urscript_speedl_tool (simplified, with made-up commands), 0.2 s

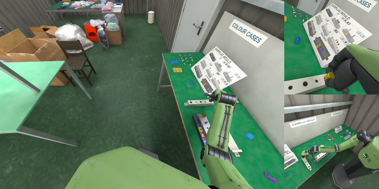R 504 577 377, 13 98 15, 63 -20 75, 11, tips 15 33 124, 24 59 125, 6 59 125, -10 41 58. Base. Camera 691, 0 81 58, 100 0 0

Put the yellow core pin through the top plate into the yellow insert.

speedl(in_tool([-0.051, -0.140, -0.096, -0.58, 0.03, -0.12]), a=5)
rq_move(255)
set_thumb([0.001, 0.024, -0.008])
set_index([-0.001, -0.010, -0.001])
set_middle([0.001, -0.008, -0.002])
set_ring([0.000, 0.004, -0.008])
set_base([0.000, 0.000, 0.00])
